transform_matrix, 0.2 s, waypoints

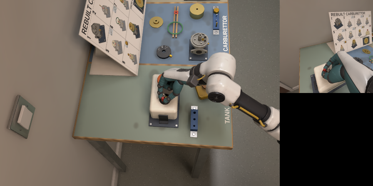R 648 -474 961, 33 48 -81, 83 -56 0, 0, tips 15 36 125, 16 58 125, 7 45 63, -10 43 56, -22 42 51. Base. Camera 546 -106 1815, 19 -39 -90, -97 -21 -12
matrix: 0.451 0.830 0.329 0.648 0.674 -0.558 0.485 -0.474 0.586 0.003 -0.811 0.961; gripper: 0.000; thumb: 0.015 0.036 0.125; index: 0.016 0.058 0.125; middle: 0.007 0.045 0.063; ring: -0.010 0.043 0.056; little: -0.022 0.042 0.051
base: 0.000 0.000 0.000

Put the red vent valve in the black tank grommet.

matrix: 0.451 0.830 0.329 0.649 0.674 -0.558 0.485 -0.474 0.586 0.003 -0.811 0.961; thumb: 0.016 0.035 0.125; ring: -0.010 0.042 0.056; little: -0.022 0.042 0.050
